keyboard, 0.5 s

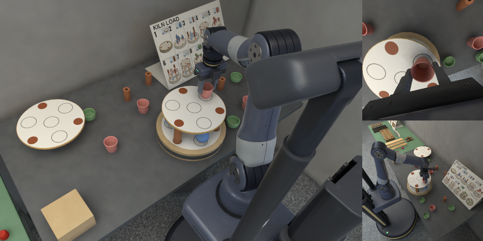R 155 782 847, 0 100 0, 87 0 50, 50. Base. Camera 974, 5 75 65, 100 -7 0

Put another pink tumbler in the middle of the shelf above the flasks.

> r4 s1 z19
